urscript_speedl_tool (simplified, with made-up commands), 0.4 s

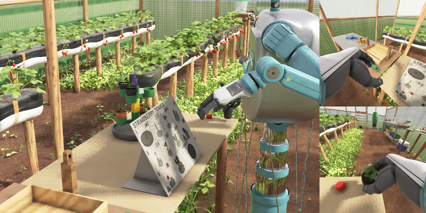R 376 702 2204, -40 82 41, 73 1 69, 49, tips 15 12 124, 21 77 125, 4 75 126. L 153 409 1250, -43 76 48, 75 0 67, 53, tips 15 -13 124, 21 -81 125, 4 -81 125. Base. Camera 1520, 0 30 95, 100 0 0

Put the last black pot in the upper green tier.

right: speedl(in_tool([0.162, -0.106, -0.070, 0.25, -0.01, -0.35]), a=5)
right: rq_move(164)
right: set_thumb([0.000, 0.000, 0.000])
right: set_index([0.000, 0.000, 0.000])
right: set_middle([0.000, 0.000, 0.000])
left: speedl(in_tool([0.000, 0.000, 0.000, 0.00, 0.00, 0.00]), a=5)
left: rq_move(113)
left: set_thumb([0.000, 0.000, 0.000])
left: set_index([0.000, 0.000, 0.000])
left: set_middle([0.000, 0.000, 0.000])
set_base([0.000, 0.000, 0.000])
